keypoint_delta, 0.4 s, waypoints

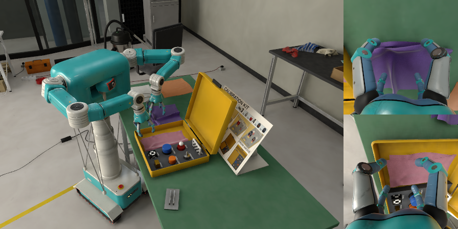R -152 865 1138, 17 98 6, 90 -13 -42, 79, tips 0 -46 123, 47 0 123, 0 46 123, -46 0 123. L -111 899 1381, -8 100 -1, -88 -7 46, 105, tips 0 60 124, 60 0 124, 0 -59 124, -59 0 124. Base. Camera 952, 0 56 83, 100 1 0

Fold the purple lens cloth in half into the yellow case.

R500500500496501502504500498i500500500m500500500r500500500 L569498510500492497464503497t500491499i492500499m500507499r506500499 B500500500
